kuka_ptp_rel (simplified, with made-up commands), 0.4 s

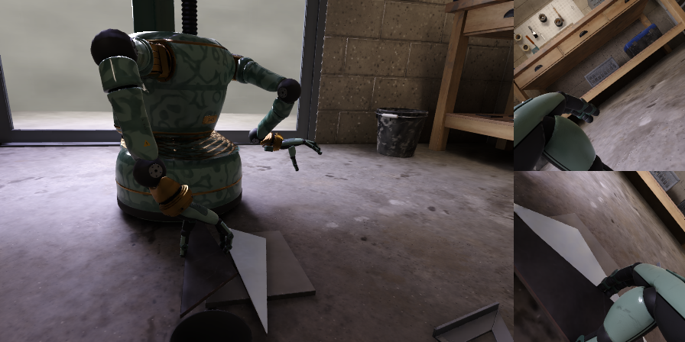R joints 101 50 7 88 -125 25 29, 350 -283 77, -1 0 -100, 63 78 -1, 68, tips 12 -1 105, 18 78 105, 4 81 105. L joints 80 -5 -9 126 38 105 46, 318 300 142, 56 26 -79, -56 -58 -59, 81, tips 13 10 103, 18 -89 104, 4 -90 105. Torso joints 9. Camera 739 -711 419, -51 81 -29, 84 54 4

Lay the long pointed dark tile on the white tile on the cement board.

R: PTP_REL {A1 -13.82, A2 4.29, A3 32.90, A4 6.05, A5 1.88, A6 -26.74, A7 -2.32}
R: GRIP(53.2)
L: PTP_REL {A1 0.09, A2 -0.03, A3 0.02, A4 0.16, A5 0.05, A6 0.09, A7 0.03}
L: GRIP(80.5)
